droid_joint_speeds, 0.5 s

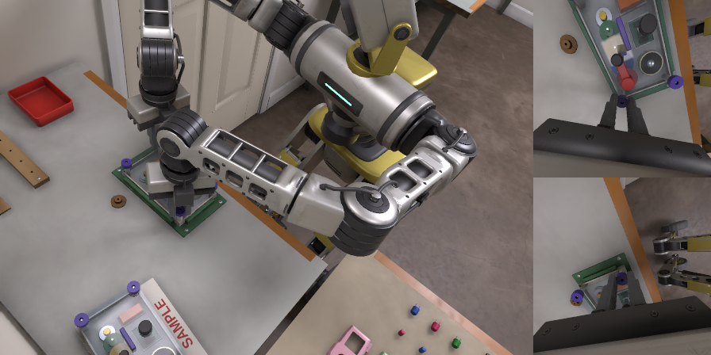R joints 123 47 -119 113 -71 78 150, 400 -197 55, 0 0 -100, -100 3 0, 19. L joints 100 5 -94 75 -79 90 -48, 465 -31 54, 0 0 -100, -89 46 0, 17. Torso joints 253. Base. Camera 719 316 737, -51 -36 -78, -74 65 18

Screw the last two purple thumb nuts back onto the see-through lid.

[0.00, 0.00, 0.00, 0.00, 0.00, 0.00, 0.01, 0.69, 0.00, 0.00, 0.00, 0.00, 0.00, 0.00, -0.01, 0.71, 0.000, 0.000, 0.000, 0.000]
